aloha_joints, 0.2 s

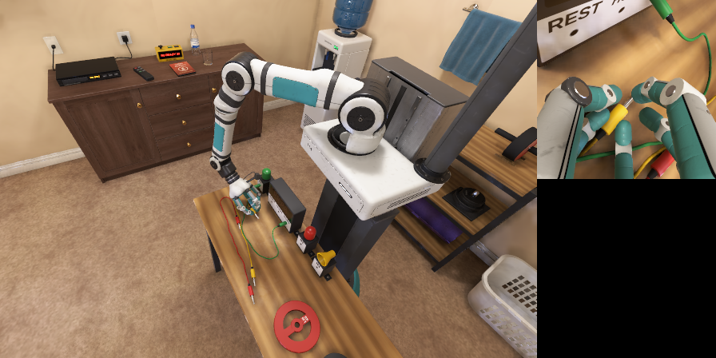R joints 47 83 87 15 59 -69, 292 -169 31, -33 68 -65, 94 23 -23, 28, tips 0 -21 147, 21 -7 147, 12 18 147, -16 16 147, -24 -9 148. Torso joints 845. Base. Camera 555 425 931, -32 -60 -73, -91 41 6
[0.822, 1.447, 1.522, 0.261, 1.024, -1.197, 0.18, 0.000, -0.021, 0.147, 0.021, -0.007, 0.147, 0.012, 0.018, 0.147, -0.016, 0.016, 0.147, -0.024, -0.009, 0.148, 0.845, 0.000, 0.000, 0.000]

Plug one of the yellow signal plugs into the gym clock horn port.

[0.779, 1.457, 1.526, 0.250, 1.020, -1.209, 0.17, 0.000, -0.021, 0.147, 0.021, -0.007, 0.147, 0.012, 0.018, 0.147, -0.016, 0.013, 0.146, -0.021, -0.002, 0.146, 0.845, 0.000, 0.000, 0.000]
